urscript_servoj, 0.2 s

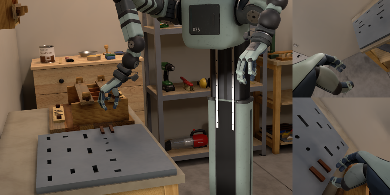R joints 113 9 25 109 51 23 42, 493 -228 116, 0 0 -100, 77 -63 0, 23, tips 13 21 104, 20 57 105, 5 57 105, -9 33 56. L joints 152 22 -25 119 -19 2 -40, 473 349 269, 0 0 -100, -98 19 0, 35, tips 13 -16 104, 20 -63 105, 5 -63 105, -8 -34 55. Torso joints 832. Base. Camera 1725 906 540, -77 -59 -23, -60 80 -5
servoj([1.9660, 0.1569, 0.4421, 1.8998, 0.8924, 0.4001, 0.7415]) # right
rq_move(181) # right
set_thumb([0.013, 0.021, 0.104]) # right
set_index([0.020, 0.057, 0.105]) # right
set_middle([0.005, 0.057, 0.105]) # right
set_ring([-0.009, 0.033, 0.056]) # right
servoj([2.6566, 0.3851, -0.4372, 2.0780, -0.3341, 0.0270, -0.7048]) # left
rq_move(146) # left
set_thumb([0.013, -0.016, 0.104]) # left
set_index([0.020, -0.063, 0.105]) # left
set_middle([0.005, -0.063, 0.105]) # left
set_ring([-0.008, -0.034, 0.055]) # left
set_torso([0.832])
set_base([0.000, 0.000, 0.0000])

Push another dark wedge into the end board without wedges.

servoj([1.8395, 0.1254, 0.4155, 1.8058, 0.8623, 0.4488, 0.7517]) # right
rq_move(180) # right
set_ring([-0.009, 0.033, 0.055]) # right
servoj([2.6587, 0.3857, -0.4389, 2.0803, -0.3350, 0.0274, -0.7065]) # left
set_index([0.020, -0.062, 0.105]) # left
set_base([0.000, 0.000, -0.0002])
